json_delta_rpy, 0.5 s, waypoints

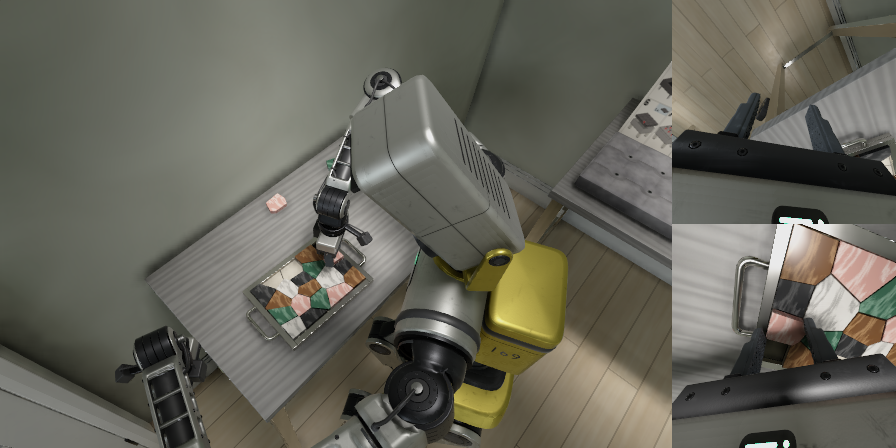R 314 -131 844, 0 0 -100, -5 100 0, 49. L 460 279 882, -1 0 -100, 32 -95 0, 59. Base. Camera 113 392 1766, 20 -54 -82, -94 -35 0

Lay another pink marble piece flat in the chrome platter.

{"right": {"position": {"x": 0.0, "y": 0.0, "z": -5.0}, "rotation": {"roll": 0.1, "pitch": -0.1, "yaw": -0.1}, "grip": 0.36}, "left": {"position": {"x": 0.1, "y": -0.3, "z": 0.0}}}
